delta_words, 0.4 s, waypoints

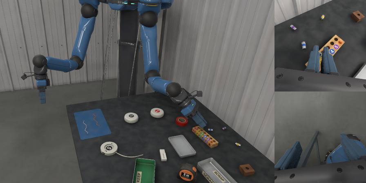R -527 695 1149, -4 99 -12, -43 9 90, 94. L 361 649 899, 69 63 -35, -45 0 -89, 11. Camera 712, 3 48 88, 100 -5 0

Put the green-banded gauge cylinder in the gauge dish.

R right 0 L left 49 up 44 near 29 cw 10 close 11
